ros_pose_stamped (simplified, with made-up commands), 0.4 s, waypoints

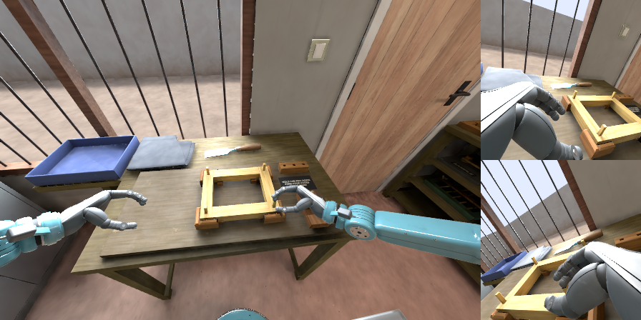R 413 -176 119, 6 95 -32, 100 -6 3, 26, tips 15 26 124, 21 68 126, 5 66 125. L 406 231 180, -4 -82 -58, -100 5 0, 56, tips 15 -11 124, 21 -82 126, 4 -82 126. Base. Head -9 43. Camera 146 -12 575, 73 -11 -68, -15 -99 0
right_pose: {position: {x: 0.4127, y: -0.1759, z: 0.1190}, orientation: {x: -0.584, y: -0.565, z: -0.432, w: 0.391}}
right_gripper: {position: 0.0261}
right_thumb: {thumb_x: 0.0150, thumb_y: 0.0259, thumb_z: 0.1244}
right_index: {index_x: 0.0212, index_y: 0.0678, index_z: 0.1256}
right_middle: {middle_x: 0.0055, middle_y: 0.0663, middle_z: 0.1248}
left_pose: {position: {x: 0.4056, y: 0.2310, z: 0.1802}, orientation: {x: 0.613, y: -0.642, z: 0.317, w: 0.333}}
left_gripper: {position: 0.0561}
left_thumb: {thumb_x: 0.0149, thumb_y: -0.0112, thumb_z: 0.1245}
left_index: {index_x: 0.0208, index_y: -0.0824, index_z: 0.1256}
left_middle: {middle_x: 0.0042, middle_y: -0.0823, middle_z: 0.1259}
base: {forward: 0.0000, left: 0.0000, turn_left: 0.000}
head: {pan: -0.151, tilt: 0.749}

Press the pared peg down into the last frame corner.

right_pose: {position: {x: 0.4103, y: -0.1819, z: 0.1302}, orientation: {x: -0.599, y: -0.561, z: -0.416, w: 0.392}}
right_gripper: {position: 0.0583}
right_thumb: {thumb_x: 0.0149, thumb_y: 0.0091, thumb_z: 0.1245}
right_index: {index_x: 0.0213, index_y: 0.0838, index_z: 0.1257}
right_middle: {middle_x: -0.0009, middle_y: 0.0906, middle_z: 0.1249}
left_pose: {position: {x: 0.4069, y: 0.2304, z: 0.1800}, orientation: {x: 0.613, y: -0.642, z: 0.317, w: 0.334}}
left_thumb: {thumb_x: 0.0147, thumb_y: -0.0113, thumb_z: 0.1245}
left_index: {index_x: 0.0208, index_y: -0.0826, index_z: 0.1256}
left_middle: {middle_x: 0.0037, middle_y: -0.0829, middle_z: 0.1258}
base: {forward: 0.0001, left: -0.0001, turn_left: 0.000}
